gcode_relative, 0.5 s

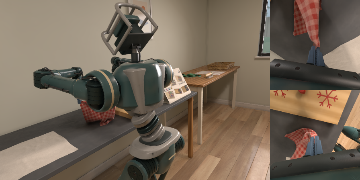R 394 -168 1031, 10 0 -99, -90 -43 -9, 2. L 517 72 990, 10 -1 -99, -56 82 -6, 2. Base. Camera -569 630 1336, 68 -69 -25, -73 -68 -8

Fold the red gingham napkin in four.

T1 G91 G1 X68.4 Y9.9 Z56.9 A1.8 B-5.9 C-7.4 S5.2
T2 G91 G1 X21.2 Y43.5 Z68.1 A-3.6 B-5.5 C15.3 S0.0
